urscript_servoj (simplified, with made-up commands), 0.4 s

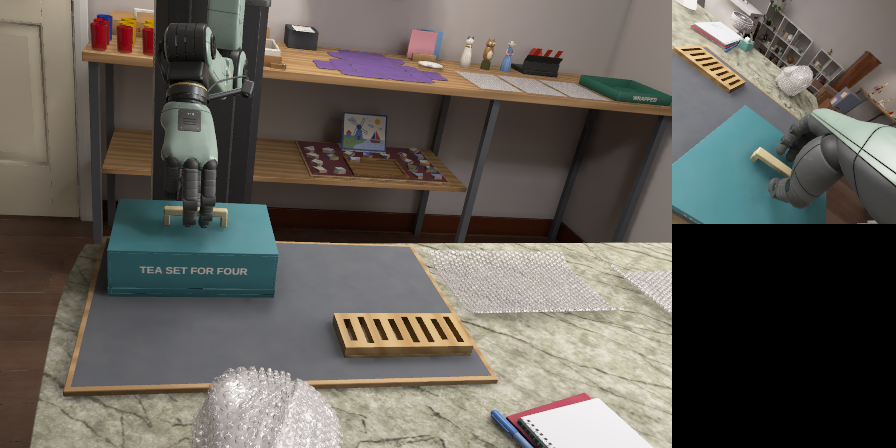R joints 19 -4 119 8 -79 -13, 520 -105 118, 0 -1 -100, 99 -10 0, 39, tips 19 27 148, 31 85 150, 8 85 149, -13 49 76. Torso joints 694. Base. Camera 1435 -238 557, -84 34 -43, 31 94 14
servoj([0.3372, -0.0698, 2.0712, 0.1387, -1.3712, -0.2201])
rq_move(169)
set_thumb([0.019, 0.027, 0.148])
set_index([0.031, 0.085, 0.150])
set_middle([0.008, 0.085, 0.149])
set_ring([-0.013, 0.049, 0.076])
set_torso([0.694])
set_base([0.000, 0.000, 0.0000])

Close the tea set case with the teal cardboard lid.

servoj([0.3372, -0.0665, 2.0799, 0.1383, -1.3830, -0.2184])
rq_move(168)
set_thumb([0.019, 0.026, 0.148])
set_ring([-0.013, 0.049, 0.080])
set_base([0.000, 0.000, 0.0001])
